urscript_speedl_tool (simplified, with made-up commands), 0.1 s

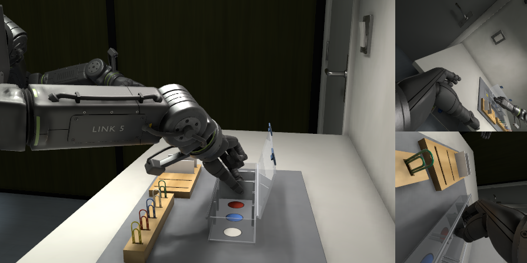R 66 268 648, 58 81 -1, 5 -2 100, 4, tips 11 31 103, 19 48 105, 5 47 104, -8 36 47, -18 35 43. L -162 174 1092, 27 8 -96, -87 -41 -28, 81, tips 13 10 103, 18 -89 104, 3 -89 105, -11 -90 102, -24 -88 86. Base. Camera 302, 0 25 97, 100 1 0

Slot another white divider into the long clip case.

right: speedl(in_tool([-0.017, 0.052, -0.112, 0.02, 0.02, 0.04]), a=5)
right: rq_move(207)
right: set_thumb([0.000, 0.000, 0.000])
right: set_index([0.000, 0.000, 0.000])
right: set_middle([0.000, 0.000, 0.000])
right: set_ring([0.000, -0.003, 0.017])
right: set_little([0.005, -0.006, 0.012])
left: speedl(in_tool([0.000, 0.003, -0.002, 0.00, 0.00, 0.00]), a=5)
left: rq_move(0)
left: set_thumb([0.000, 0.000, 0.000])
left: set_index([0.000, 0.000, 0.000])
left: set_middle([0.000, 0.000, 0.000])
left: set_ring([0.000, 0.000, 0.000])
left: set_little([0.000, 0.000, 0.000])
set_base([0.000, 0.000, 0.00])
